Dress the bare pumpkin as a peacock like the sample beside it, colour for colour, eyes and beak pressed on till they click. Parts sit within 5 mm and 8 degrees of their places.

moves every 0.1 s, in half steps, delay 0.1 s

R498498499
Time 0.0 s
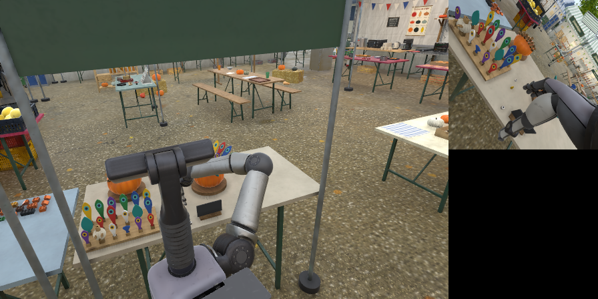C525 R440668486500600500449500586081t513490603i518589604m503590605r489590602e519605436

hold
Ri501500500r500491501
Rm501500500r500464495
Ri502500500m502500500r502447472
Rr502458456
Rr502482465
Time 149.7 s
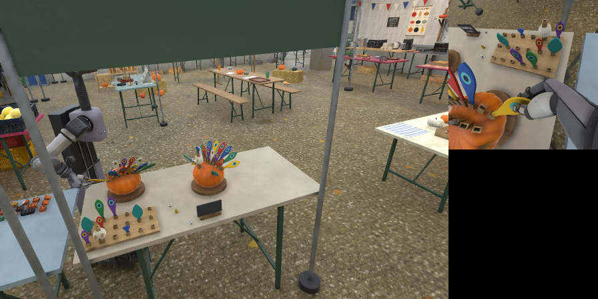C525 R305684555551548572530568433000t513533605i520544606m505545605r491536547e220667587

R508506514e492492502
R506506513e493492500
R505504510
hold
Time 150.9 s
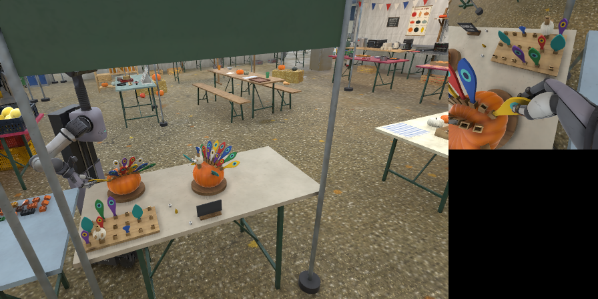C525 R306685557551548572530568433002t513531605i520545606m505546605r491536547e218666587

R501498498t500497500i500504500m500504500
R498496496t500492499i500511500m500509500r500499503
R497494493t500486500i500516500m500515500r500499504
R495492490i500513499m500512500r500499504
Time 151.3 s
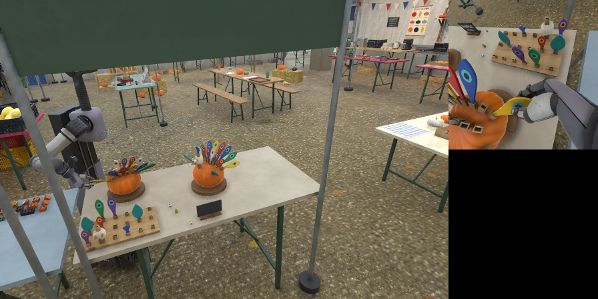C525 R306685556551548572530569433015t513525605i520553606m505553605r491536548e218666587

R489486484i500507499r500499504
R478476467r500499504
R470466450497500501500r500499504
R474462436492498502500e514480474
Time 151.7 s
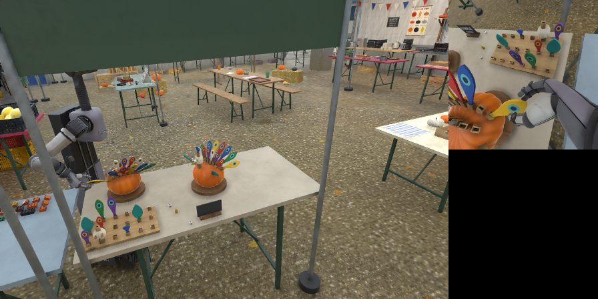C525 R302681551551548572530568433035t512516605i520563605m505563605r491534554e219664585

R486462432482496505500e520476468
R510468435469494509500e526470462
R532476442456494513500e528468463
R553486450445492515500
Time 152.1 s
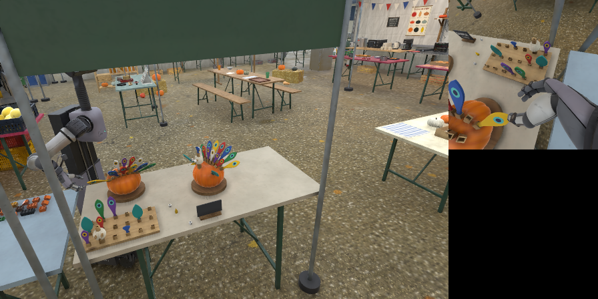C525 R302676539546561564529558424035t512515605i520563605m505563605r491534555e223659579

R567494455440490516500
R573498459434488518500
R577502461433488519500
R575510464435488516500
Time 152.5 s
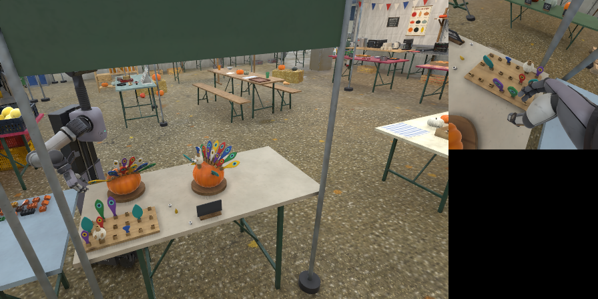C525 R313677530535585539530530409035t512515605i520563605m505563605r491534555e228652572

R569520470441490515500
R555536476452492512500
R541548483463494510500
R525548490478496505500
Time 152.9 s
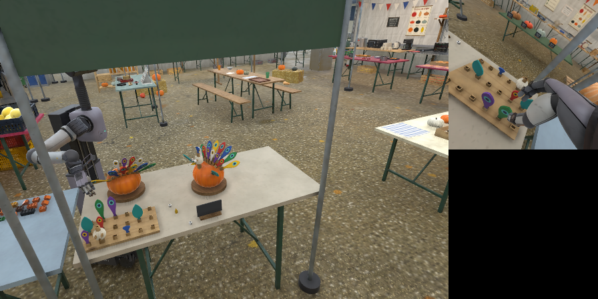C525 R323683524525596513533504406035t512515605i520563605m505563605r491534555e234647568

R512540496
R503524499
hold
hold
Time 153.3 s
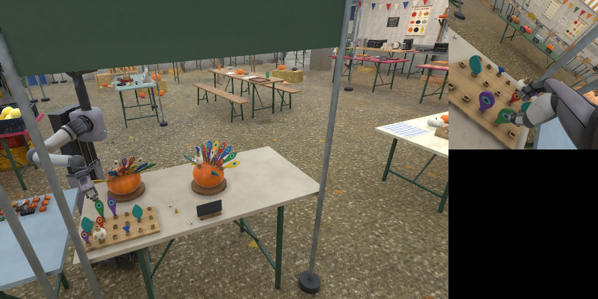C525 R325688523525597509534500406035t512515605i520563605m505563605r491534555e235647568

hold
R501512503t500506499i500496500m500496500
R500526500499502502500t500507499i500495500m500495500
R498544499m500495500e502508501
R497554501t500504500i500496500m500495500
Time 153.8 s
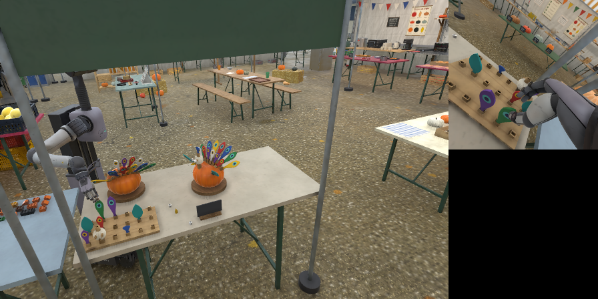C525 R324690523525597509534500406028t512520604i520560605m505560605r491534555e234647568

R499552502t500503500i500496500m500495500
R499542502t500503500i500496500m500495500
R499524502t500503500i500495500m500495500
Rt500503500i500495500m500495500
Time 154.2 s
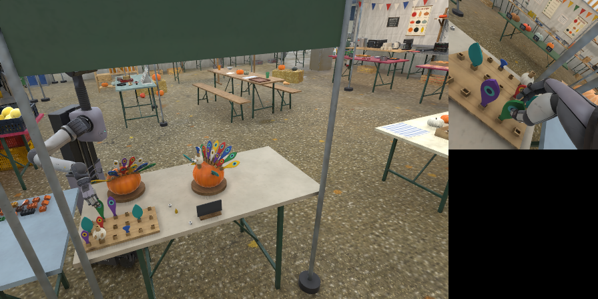C525 R324700523524597508533500406017t513524604i520555605m505553605r491534555e235648568

Rt500504500i500495500m500495500
Rt500504500i500495500m500495500
Rt500504500i500495500m500495500
Rt500504500i500495500m500494500
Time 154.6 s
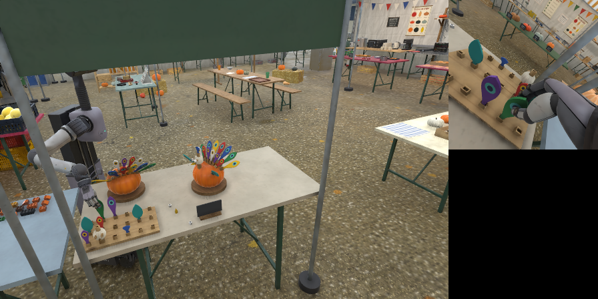C525 R324700523524597508533500406008t513528604i520549605m505548605r491534555e235648568

Rt500504500i500495500
Rt500505498i499497499m500497498
Rt502519492i498492496m499492494r500500498
Rt504530484i497487493m498487491
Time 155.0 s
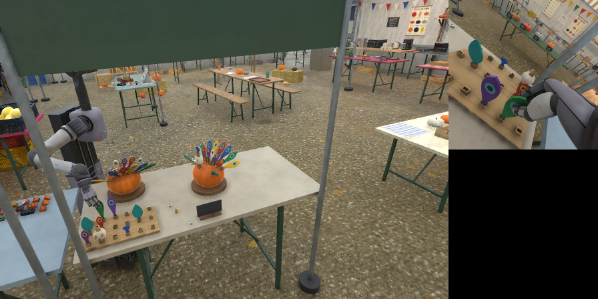C525 R324700523524597508533500406002t513530605i520545606m506544606r491534555e235648568

Rt504531482i497486492m498485490r500500497
R502496501t504531483i495486493m498484491
R502484501m498484490r500500498
R502466504i497485492r500500498
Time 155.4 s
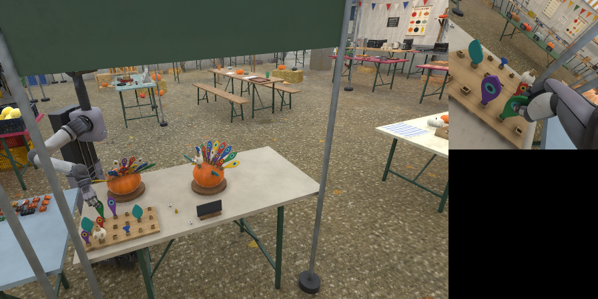C525 R324700523524597508533500406000t513533604i520544605m505544605r491534552e235648568

R500440507504500498500i495487494r500500498
R496420510509500496500
R491410518525502494500t506531483m499483490r500501498
R485410528541504491500t505529483i499483491r500501498
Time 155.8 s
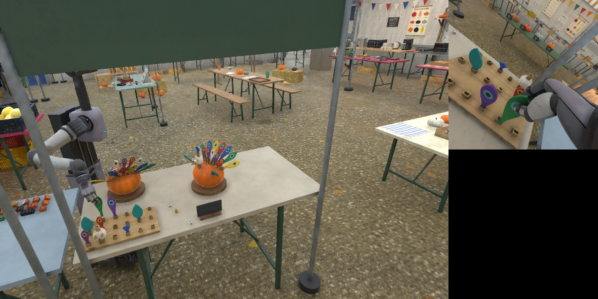C525 R324692523525596510533501406000t512533603i517545605m504544605r491534550e234648568

R479420541556504486500
R475432548565506484500
R472444551568506482500t500529484m499486491r500501499
R473452554568506482500
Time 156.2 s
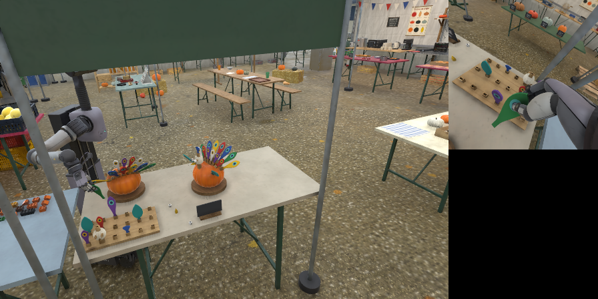C525 R320676531534585541532530410000t516533604i521545605m505542605r491535548e232650570

R478464557566504482500e493526512
R485474561557504484500i495484492r500501499
R492492561545504488500
R498506560530502493500
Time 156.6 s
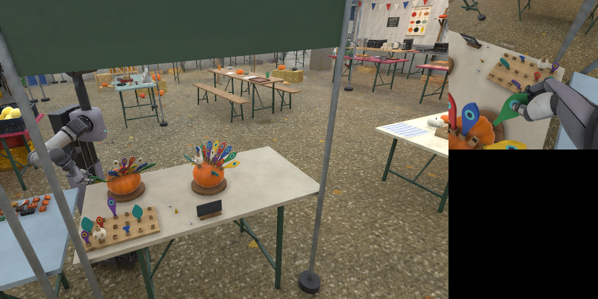C525 R317670542543560567534558426000t515533604i521545605m505542605r491536547e230654572

R502514549518500497500
R505516534508500498500t499530483
R505512522
R505510515
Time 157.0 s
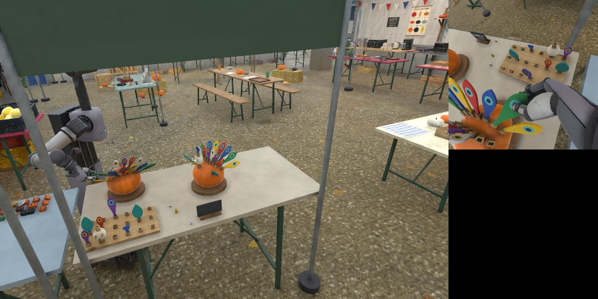C525 R317672549545551573535565433000t515533604i520545605m505543605r491537547e228656574

hold
hold
hold
hold
hold
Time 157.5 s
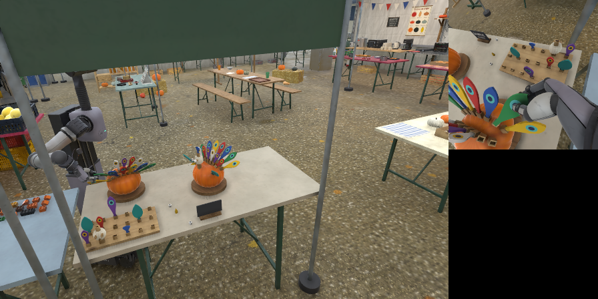C525 R317673551545551573535565433000t515533604i520545605m505543605r491537547e228657575

R501500503495498497500
R501500503490498494500t499529483
R500502504486496489500
R500500504484496488500
R501500503486496489500
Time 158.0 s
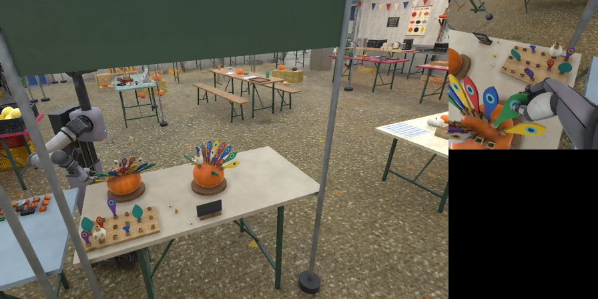C525 R317673551547553571539559429000t514533603i520545605m505543605r491537547e226658576

R501500503488496493500
R499500502492498495500
R501500503493498496500t498529484
hold
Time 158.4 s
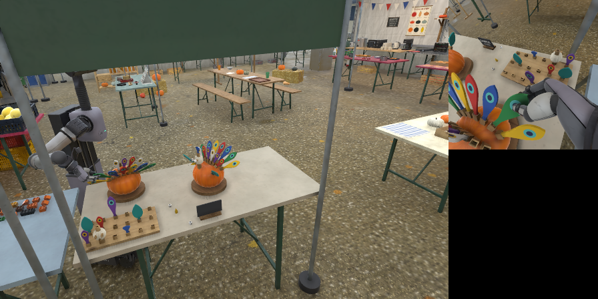C525 R317673551548556568543553427000t514533603i520545605m505543605r491537547e225660578

hold
R501500503
hold
hold
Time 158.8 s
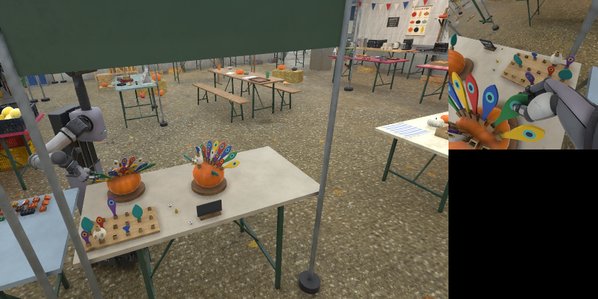C525 R317673551548556567544551426000t513533603i520544605m505544605r491537547e224660578

R501502503501502503500
R503504507502506508500
R505506510504510512500
R507506511506510513500
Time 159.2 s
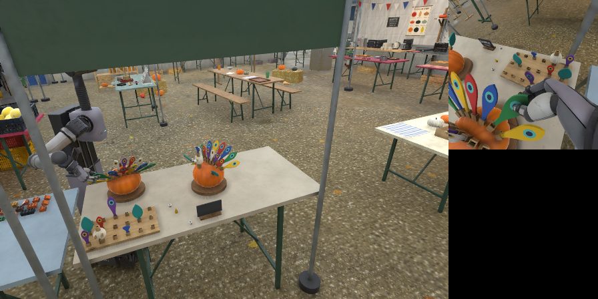C525 R317674551548557567541553426000t513533603i520544605m505544605r491537547e224659578

R506506513m499484490e505500496
R504508512
R504508512
R503508514
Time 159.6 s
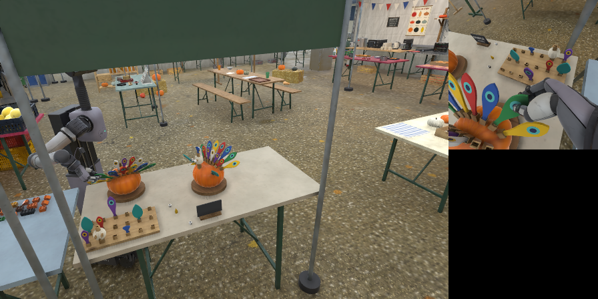C525 R318676553548558566535557426000t513533603i520544605m505544605r491537547e225659577

R503508514
R503508514
R504508512
R504508512
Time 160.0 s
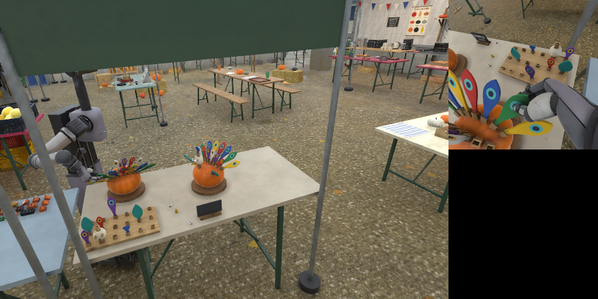C525 R318677555548558566536557426000t513533603i520544605m505544605r491537547e224659578

R503508514
R503508514
R502506511
hold
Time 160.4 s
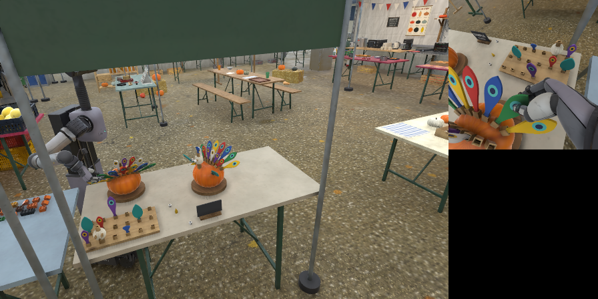C525 R319678557548558566535556425000t513533603i520544605m505544605r491537547e223660579

hold
hold
hold
R504502505t499515494i498492497m499491495
Rt500501500i500499500m500499500
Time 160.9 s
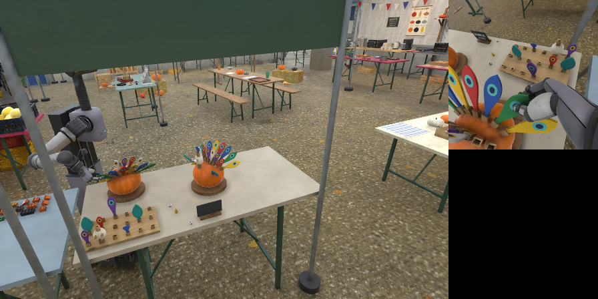C525 R318679557548558566535557426000t513533603i520544605m505544605r491537547e223660579

R504502505499500502500t500499500i500501500m500501500
Rt500498500i500502500m501503500
R502498504t500497499i500504499m500504499
R500496500t500493500i500508500m500510500r500499502
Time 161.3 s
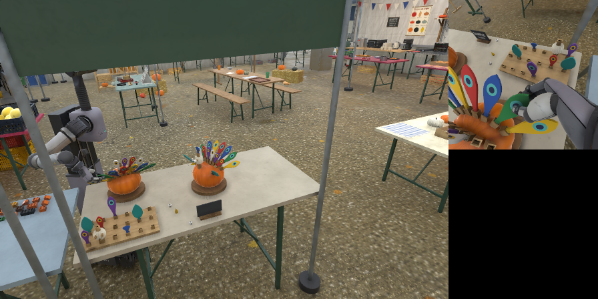C525 R319679557547558566535557425004t513530604i521546605m505546606r491537547e223660579

R499494497t500485500i500516500m500516500r500498505
R500492493t500488501r500498505
R498488489r500498505
R496482481r500499504
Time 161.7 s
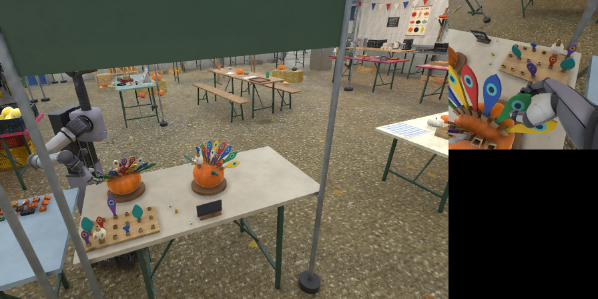C525 R319678557547558566535557425032t513517604i521562605m505562605r491534552e224659578

R491470466
R489458450
R497456441496500500500
R513462438491500499500e534482472
